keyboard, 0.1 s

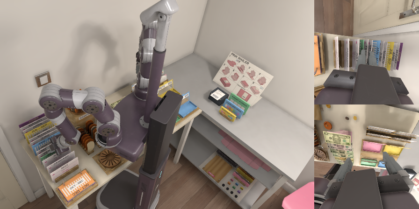R 37 1063 1368, 0 100 0, 44 0 90, 94. L -415 1203 767, -63 77 13, -51 -53 68, 12. Base. Camera 1434, 9 71 70, 99 -13 0

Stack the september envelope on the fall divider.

L> a2 f5 w13 k1 l5
